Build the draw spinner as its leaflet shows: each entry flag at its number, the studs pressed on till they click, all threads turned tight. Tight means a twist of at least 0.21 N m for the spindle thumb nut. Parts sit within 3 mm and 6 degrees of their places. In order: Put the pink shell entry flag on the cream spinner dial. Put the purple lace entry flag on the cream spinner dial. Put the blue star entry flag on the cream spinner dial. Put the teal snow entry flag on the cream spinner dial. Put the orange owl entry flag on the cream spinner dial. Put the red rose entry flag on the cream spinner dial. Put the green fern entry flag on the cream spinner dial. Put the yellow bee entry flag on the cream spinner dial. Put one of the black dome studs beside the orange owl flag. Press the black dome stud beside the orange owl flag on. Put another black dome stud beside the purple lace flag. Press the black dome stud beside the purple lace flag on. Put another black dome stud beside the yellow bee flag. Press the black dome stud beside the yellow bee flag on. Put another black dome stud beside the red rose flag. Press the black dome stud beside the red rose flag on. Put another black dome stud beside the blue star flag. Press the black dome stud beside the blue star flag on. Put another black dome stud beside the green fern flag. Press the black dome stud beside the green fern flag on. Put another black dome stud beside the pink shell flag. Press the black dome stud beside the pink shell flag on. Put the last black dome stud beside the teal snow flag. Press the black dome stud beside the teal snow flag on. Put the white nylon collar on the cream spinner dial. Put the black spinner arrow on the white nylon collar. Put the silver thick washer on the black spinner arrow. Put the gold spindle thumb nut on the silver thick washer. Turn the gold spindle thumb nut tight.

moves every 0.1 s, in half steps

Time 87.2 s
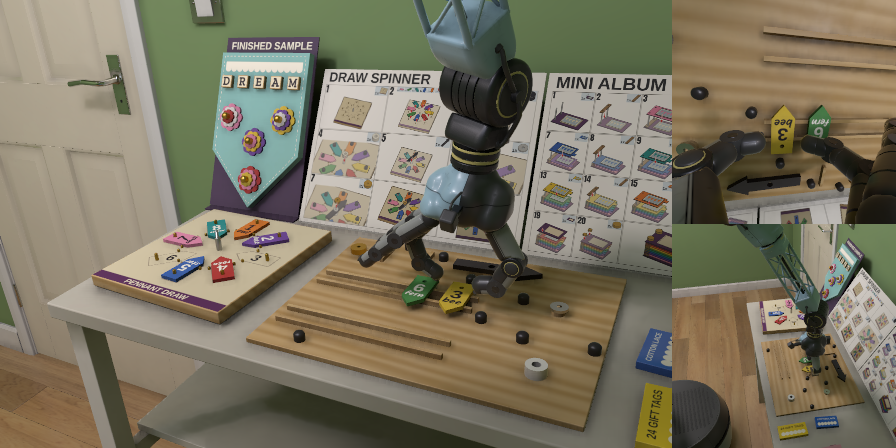C524 R532613449487599506413486546042t500465659i530625657m500530660r470625657e497447397

Rt500502499
Rt500502499m500501500
hold
R500502500
R503510505
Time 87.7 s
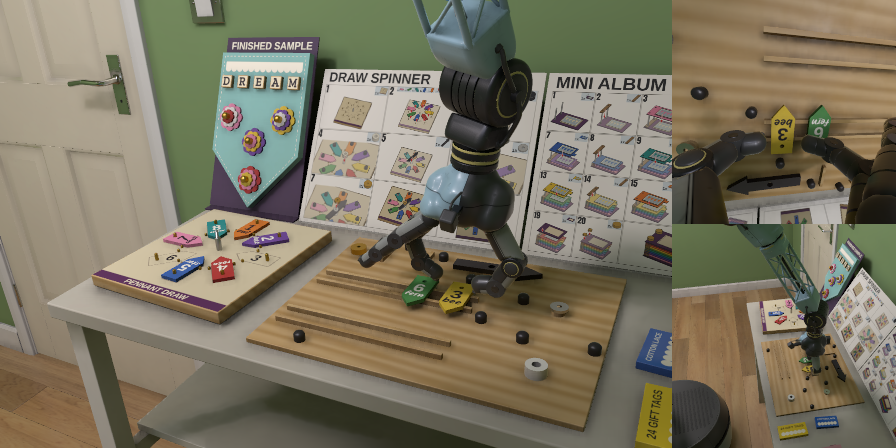C524 R532613449487599506413486546041t500466658i530625657m500531660r470623658e497447397

R503518509
R499522508500502500500
R499522504t500501500
R497518501
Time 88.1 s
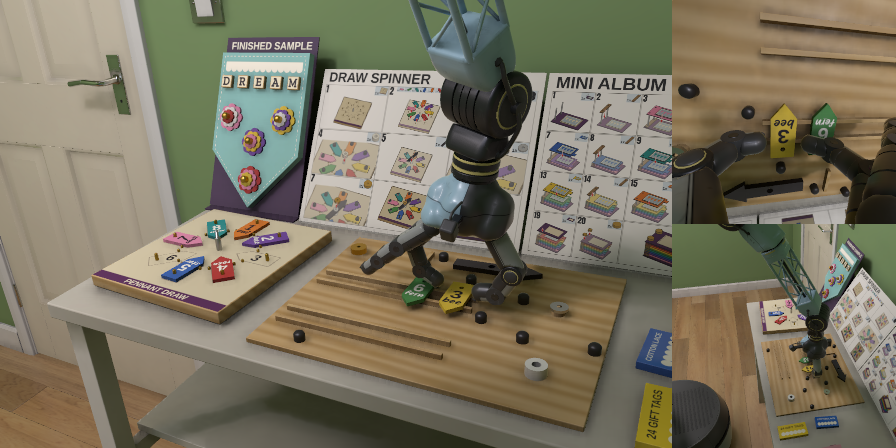C524 R532617450487599506413486547041t500467658i530625657m500531660r470623658e497452398

R496514501
hold
R500502500
Rt500502500m500498500
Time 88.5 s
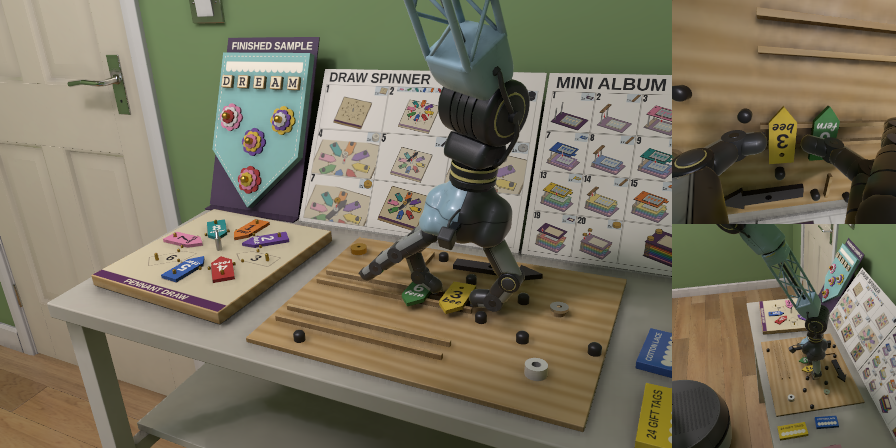C524 R532619450487599506413486547040t500467658i530625657m500531660r470623658e497454399

Rt500505500m500495500
Rt500505500
Rt500504500m500495500
Rt500503500m500495500
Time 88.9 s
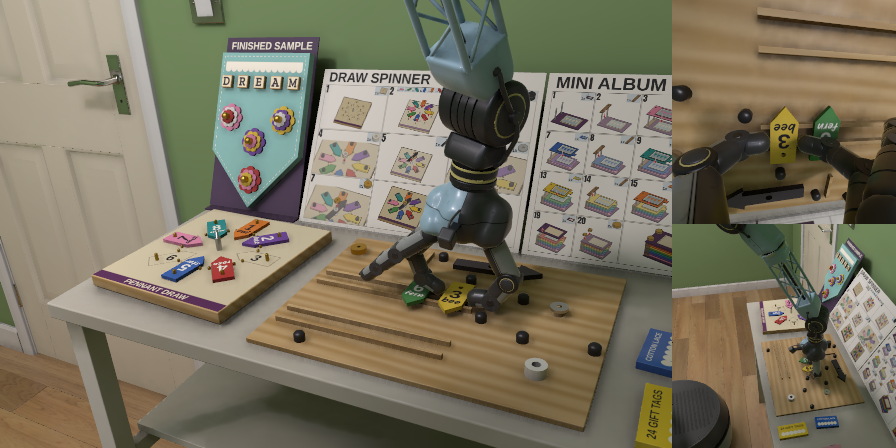C524 R532619450487599506413486547031t500471658i530625657m500526660r470623658e497454399

Rt500503500m500495500
Rt500500499m500500501
Ri500498501m500498499r500500499
Rt500501498i500493506m500495497r500496503
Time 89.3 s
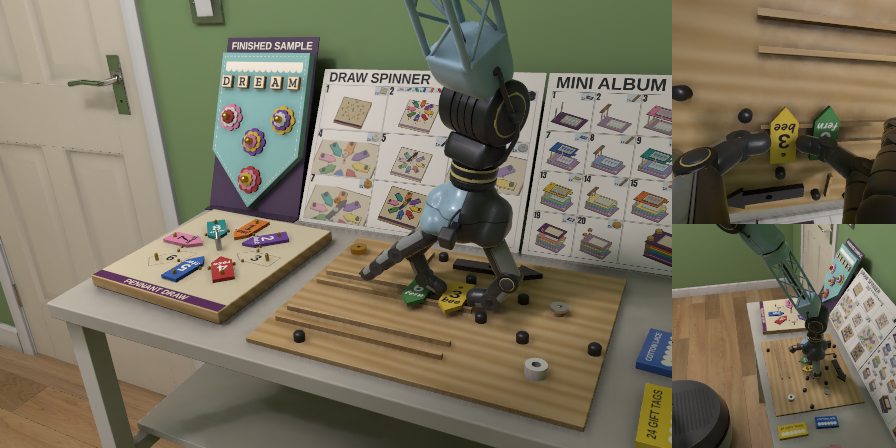C524 R532619450487599506413486547029t500472658i530624657m500524660r470623659e497454399

Ri500493506r500494505
Rt500503499i500492506m500496499r500495504
Ri500492506r500497502
Ri500492506m500496499r500498501
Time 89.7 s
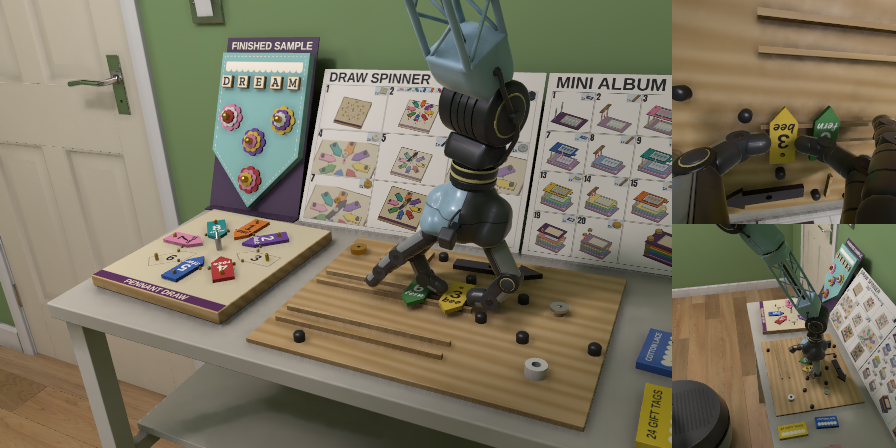C524 R532619450487599506413486547027t500472657i530615665m500523659r470612667e497454399

Ri500492505r500499500
Ri500492505m500495499
R500498500i500493504
R500494500i500493504r500505497
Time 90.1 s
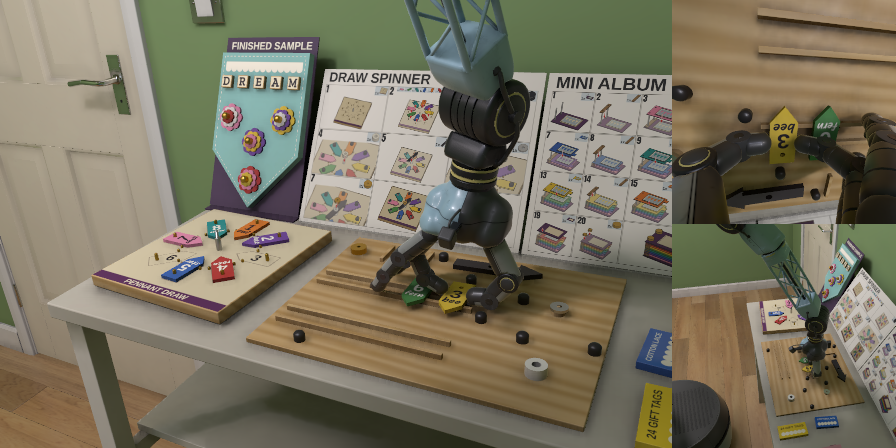C524 R532619450487599506413486547027t500473657i530605671m500522660r470605672e497453399

R500490500
R500480500
R496468501500502500500
R480450508500510500500
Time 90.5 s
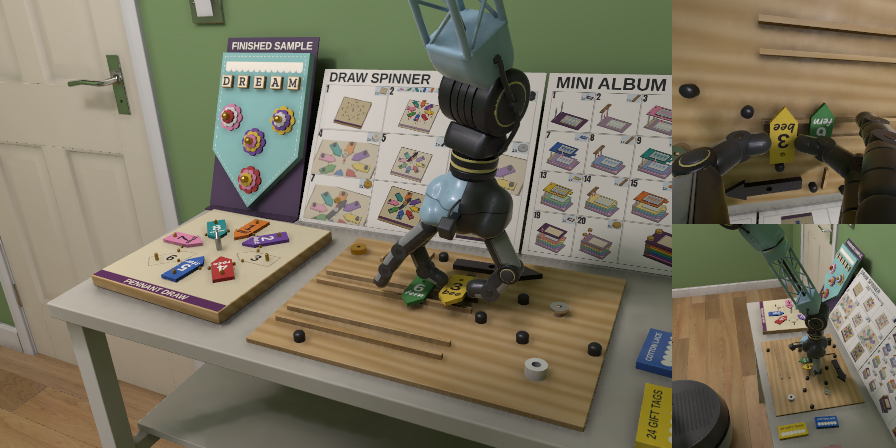C524 R532615450488599507413486548026t500473657i530601674m500522660r470609669e497449398

R460438521500524500500
R427446537498544499500
R400466550496560499500e440424583
R386484560496568499500e424442606
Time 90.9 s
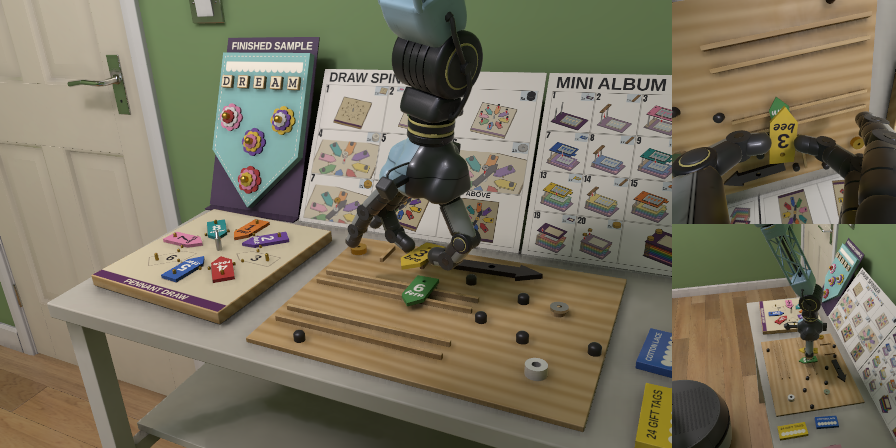C524 R517604457491599509431487572026t500473657i530600674m500522660r470610669e489433409

R386494560496570499500t500504499m500494497
R387498556496568499500
R390500555496566499500
R394500556496564499500
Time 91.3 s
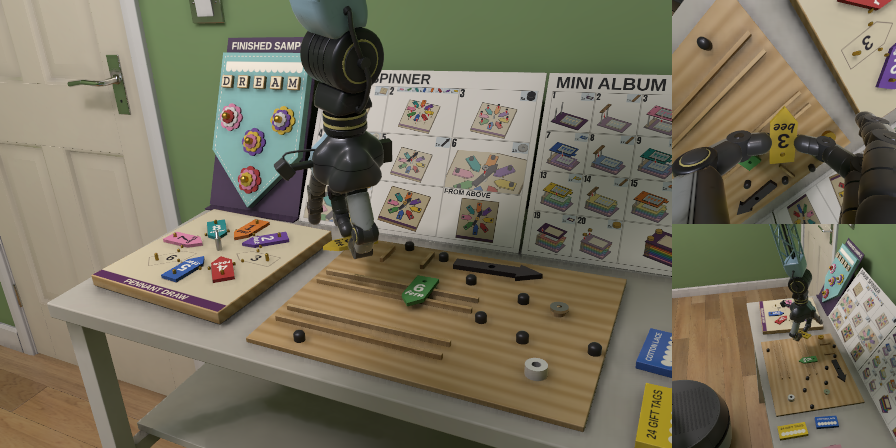C524 R493603470498600510476490597026t500473657i530600674m500522660r470610669e470426431

R396500555496562501500
R399502552497560501500
R404504549497558501500
R409510548497556501500
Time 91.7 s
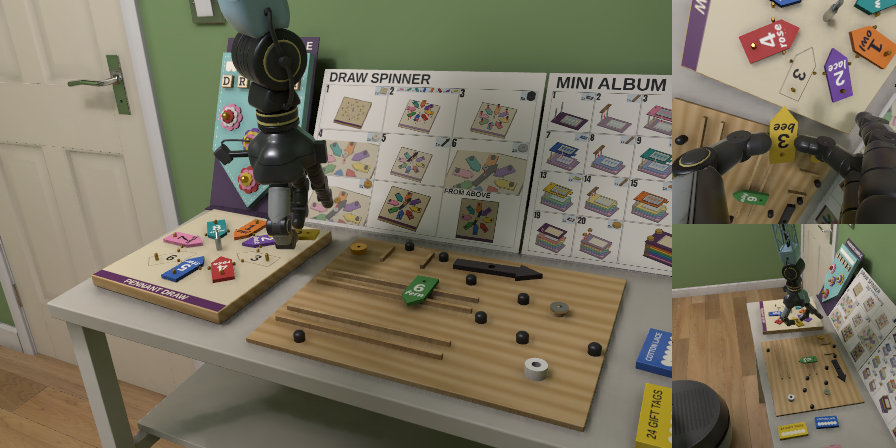C524 R472604480501600508522492597026t500473657i530600674m500522660r470610669e449424448

R414520546497552501500
R430530536498542499500
R458532520498524499500
R482528509500510500500t500503500
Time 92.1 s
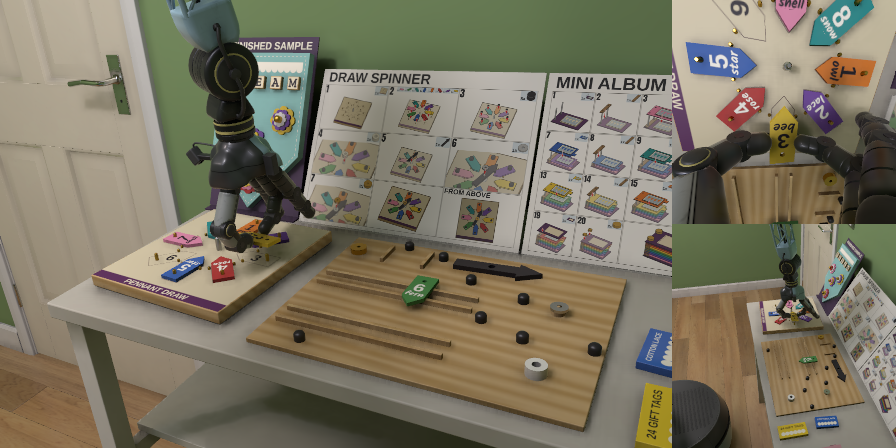C524 R457609488503600505551494586026t500473657i530600674m500522660r470610669e431429459

hold
hold
R499498502
R500500500500500500500
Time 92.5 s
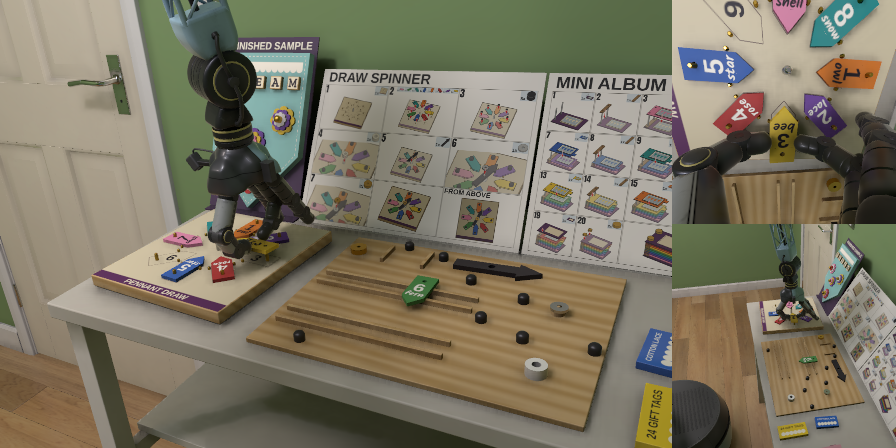C524 R457611488503600505552494585026t500473658i530600674m500522660r470610669e431431460

hold
hold
hold
R500504500512500489500
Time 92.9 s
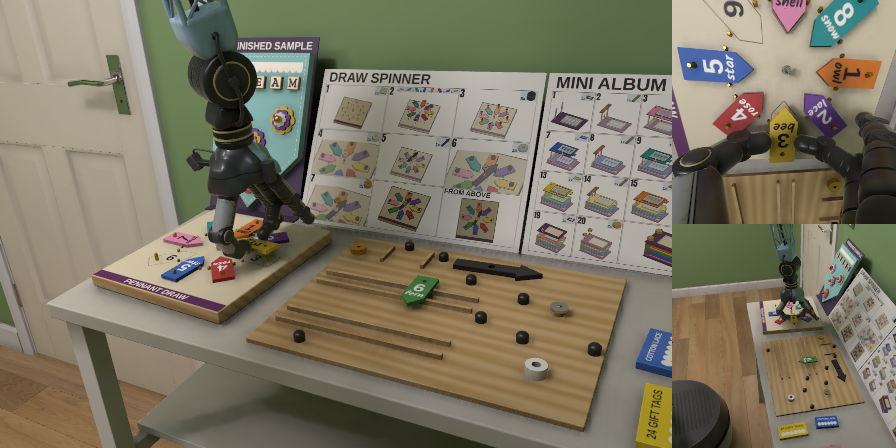C524 R457611488503600505552494585026t500473658i530600674m500522660r470610669e431431460

R501510496521500480500
R502510494518500483500
R501508498
R497510501503500499500
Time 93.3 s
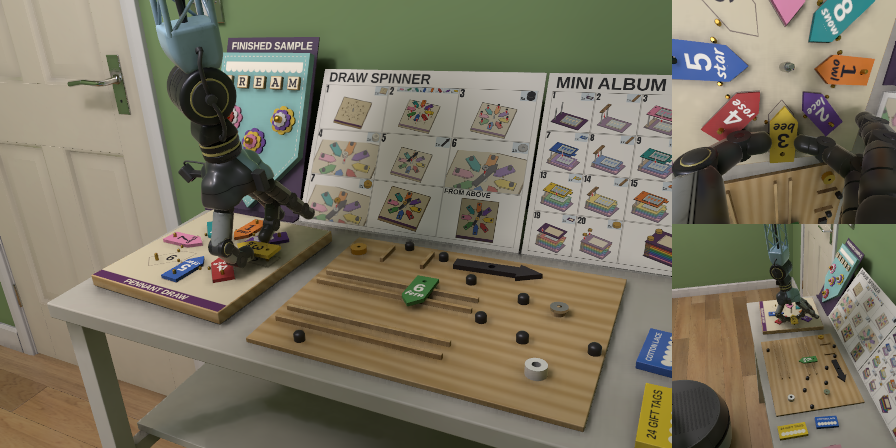C524 R457613488514598516551479584026t500473658i530600674m500522660r470610669e440432455

R499510502
R501508498
R501504498
hold
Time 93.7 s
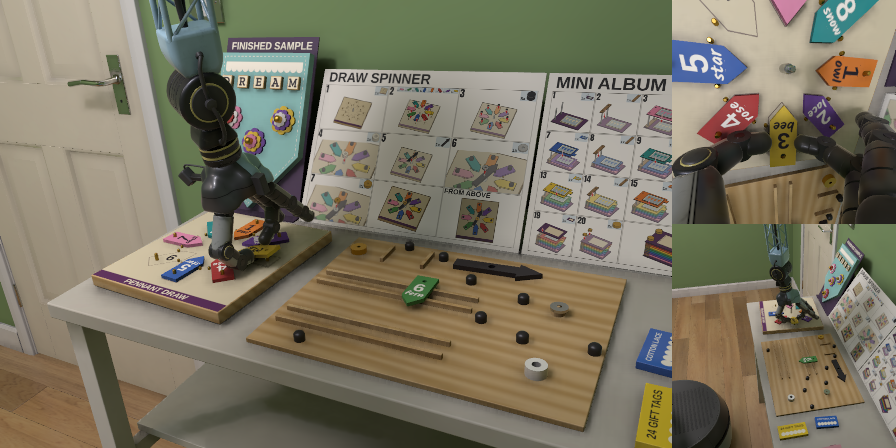C524 R457614488514598517551479584026t500473658i530600674m500522660r470610669e441433455

hold
hold
R501496498
R501490498
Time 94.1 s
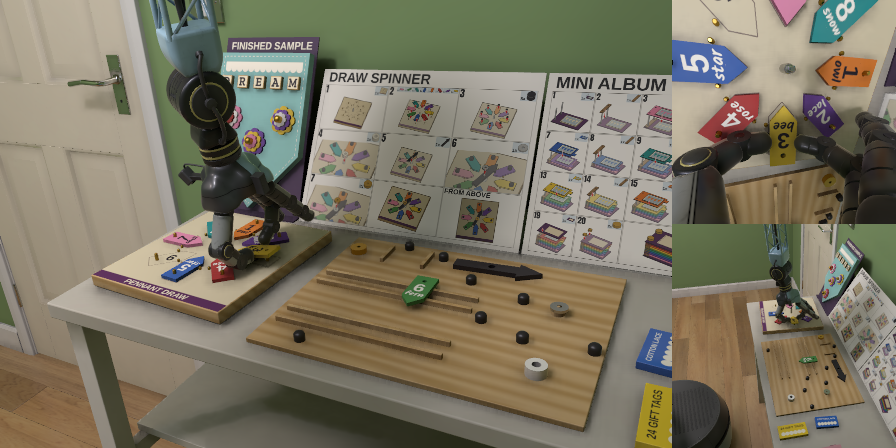C524 R457614488514598517551479584026t500473658i530600674m500522660r470610669e441433455

R501486498
R500486500
R499490502
hold
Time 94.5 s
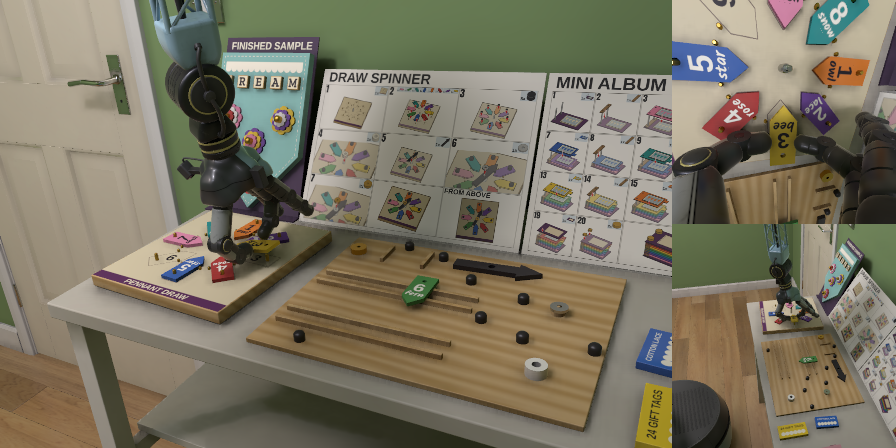C524 R457612488514598517551479584026t500473658i530600674m500522660r470610669e440430455

hold
hold
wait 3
R501484498
R505468497500498500500
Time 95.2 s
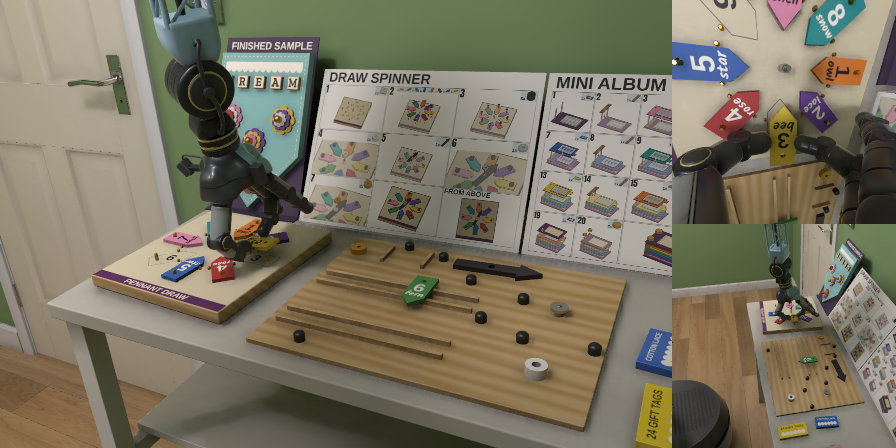C524 R457609488514598517550479584026t500473658i530600674m500522660r470610669e440429455

R525454487501486503500
R547450473501470504500
R569462463500460506500
R576480459500456506500
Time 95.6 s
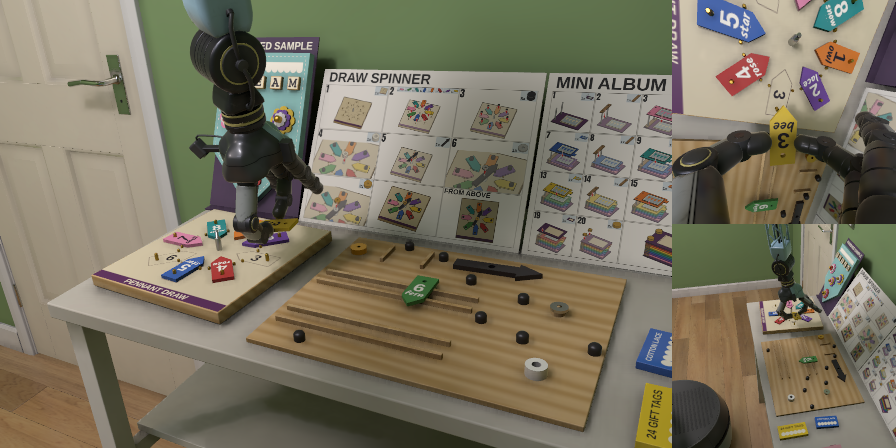C524 R468601483507598519531480593026t500473658i530600674m500522660r470610669e452420444

R576490459500452506500
R586494456498448508500
R595498453497442510500
R603500447497436510500e592528404
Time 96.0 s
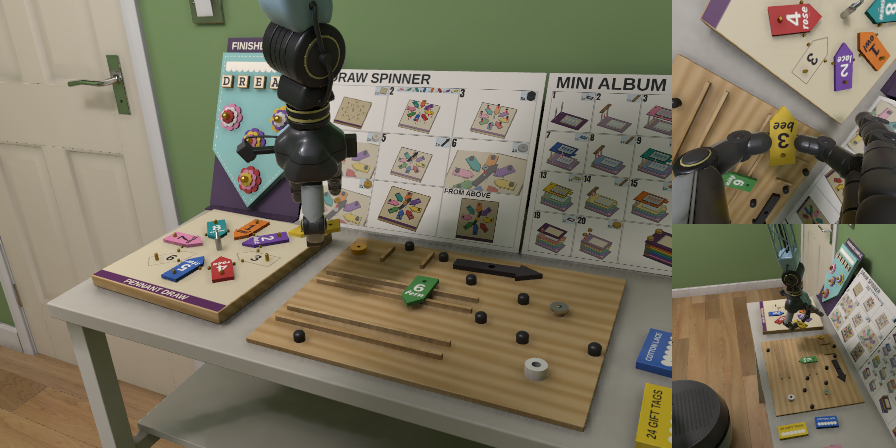C524 R486600473493598517492482598026t500473658i530600674m500522660r470610669e473422426

R613500442495432509500e583536407
R616500441495430509500e572544414
R616502441494428506500e559550427
R617506443492428506500
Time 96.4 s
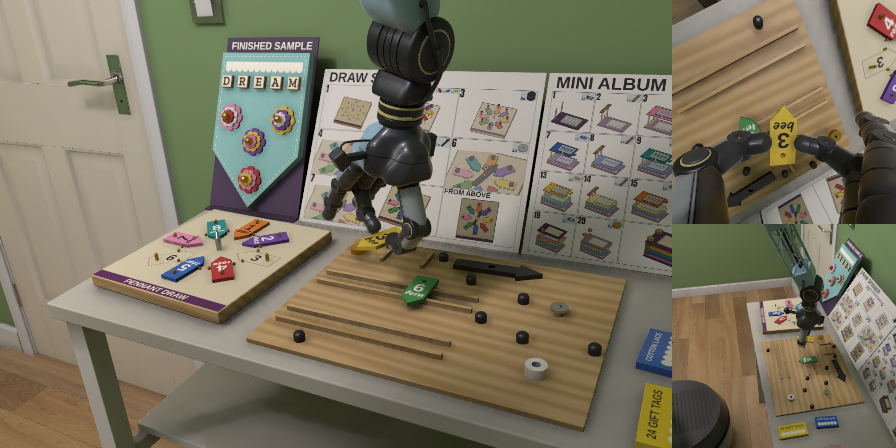C524 R511600461481598506443484580026t500473658i530600674m500522660r470610669e489431408

R615516444490430505500
R598534450492438504500
R573554463494452500500
R545558479496470499500
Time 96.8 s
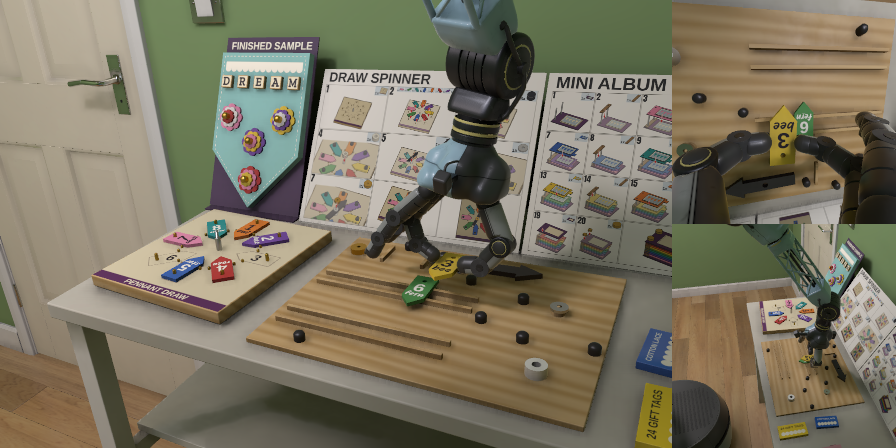C524 R530608451478597492415485551026t500473658i530600674m500522660r470610669e495449401

R519548493
R503534499499498497500
R497524501
R499518502
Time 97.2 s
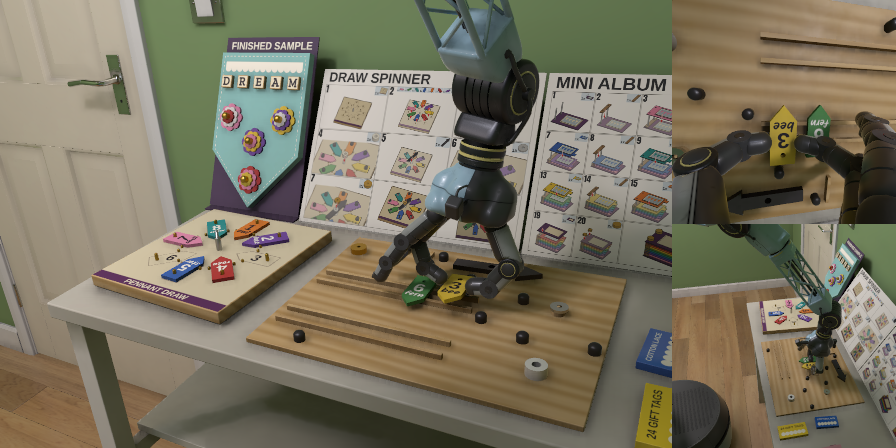C524 R532615450479597491414486549026t500473658i530600674m500522660r470610669e495458402

R499516502
R498512499t500501499m500497498r500501500
R498506499t500501500m500499500
R500502500t500499500m500501500
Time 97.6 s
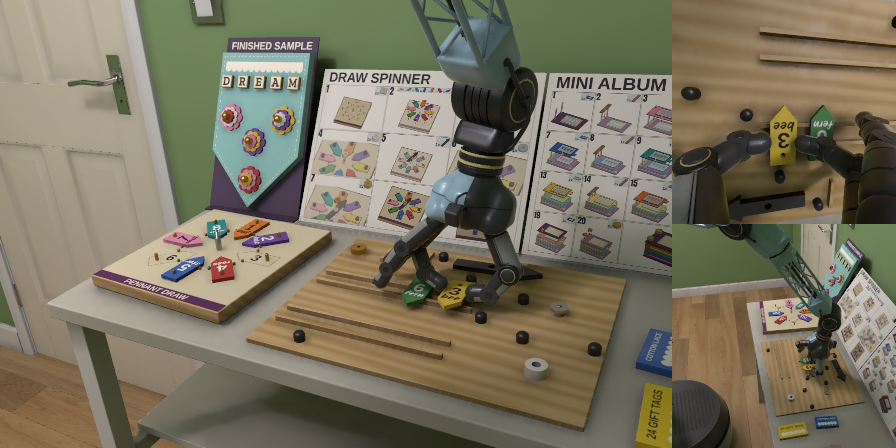C524 R532617450480597491414486549027t500473658i530600674m500523661r470610669e495460403

Rt500499500r500500501
Rt500498500i500504498m500503500r500502499
Rt500495500i500514491m500506500r500508494
Rt500494500i500516490m500507500
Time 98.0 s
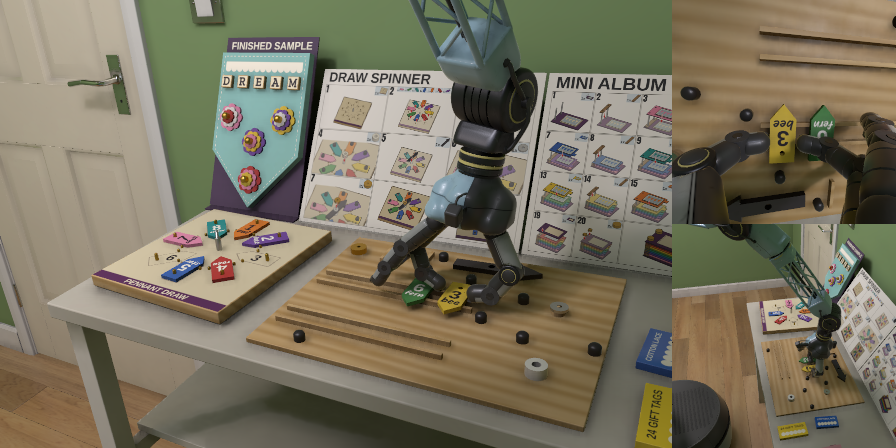C524 R532617450480597491414486549031t500471658i530605671m500525661r470612667e495460403

Rt500496500i500516489
Ri500512491r500505496
R500496500r500505496
R500486500i500504496r500505496
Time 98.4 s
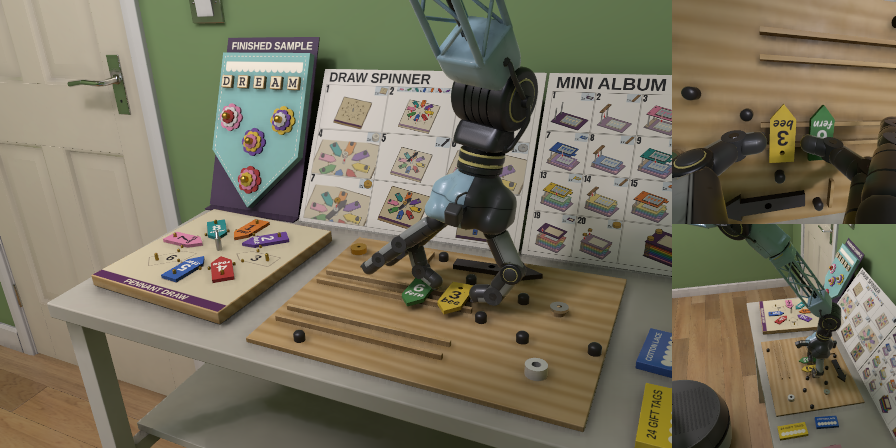C524 R532617450480598491414486549040t500467658i530623659m500530661r470618663e495460403

R500476500i500502498r500505496
R498470499r500505495
R500470500
R500482500r500505496
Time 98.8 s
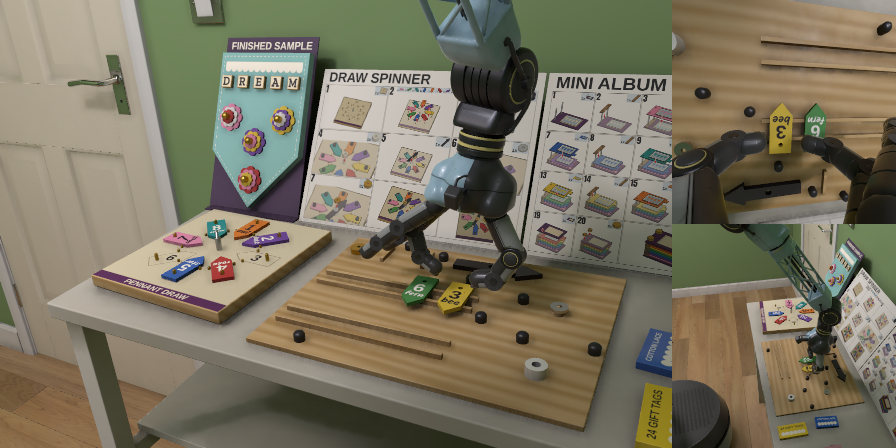C524 R532611450480598491414487549040t500467658i530624657m500531661r470620661e495454402

hold
Rr500505496
hold
hold
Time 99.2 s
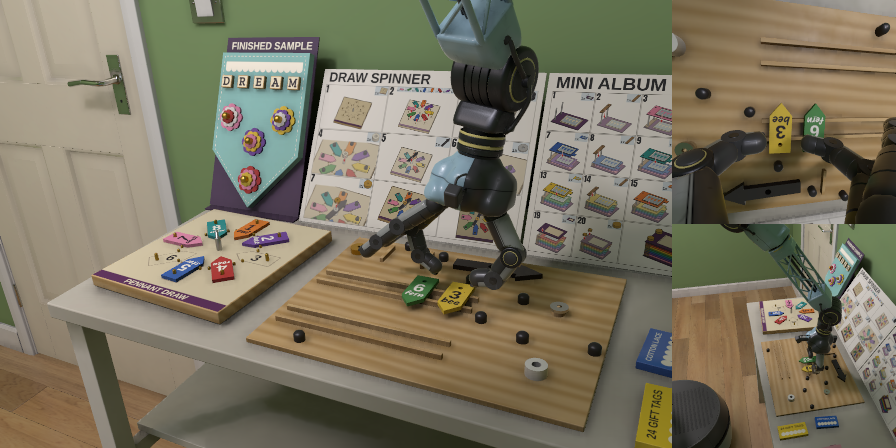C524 R532611450480597491414486549040t500467658i530624657m500531661r470624657e495454402

R497488501500506500500
R497478501500516500500
R496474501503536499500
R492480499503554499500
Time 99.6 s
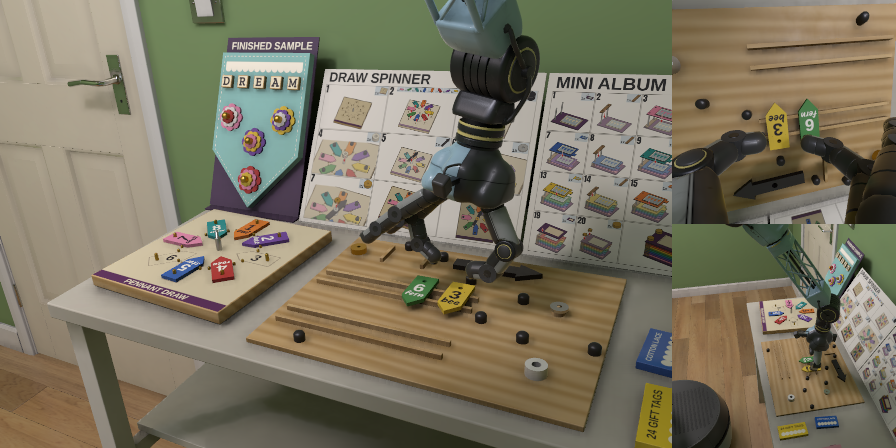C524 R531607451479598496425487565040t500467658i530624657m500531661r470625657e496449401

R491482501503570497500
R486486504505580497500
R486488504504584495500
R487492500502584494500
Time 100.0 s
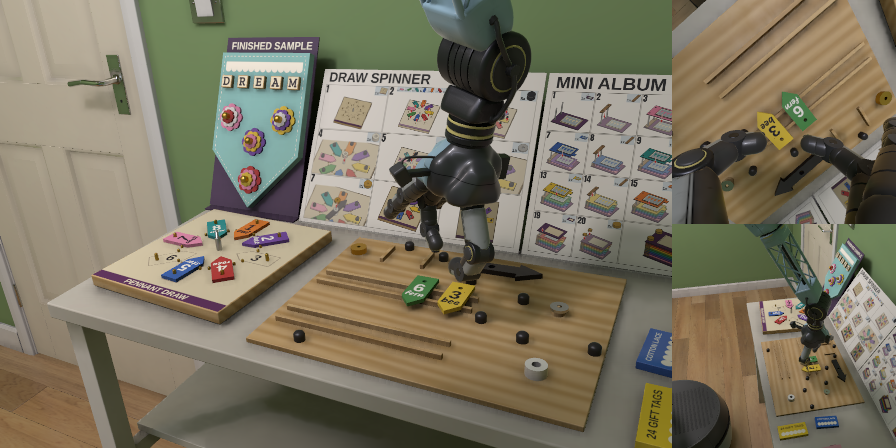C524 R528604452484598509474487596040t500467658i530624657m500531661r470625657e495440399

R484494503501584496500
R484498505501584496500
R484498505502584494500
R486498506500584494500
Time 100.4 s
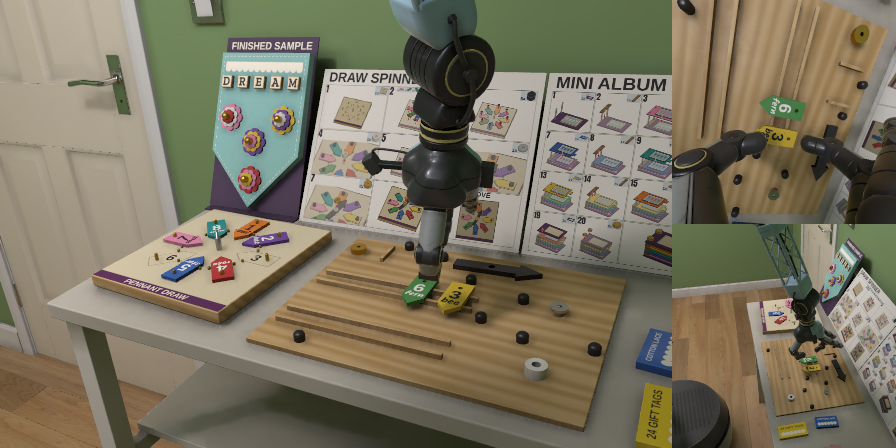C524 R526604453497599517536486592040t500467658i530624657m500531661r470625657e491432404

R484498505497584495500
R485500508497582497500
R485502508497582497500
R483504507495584496500
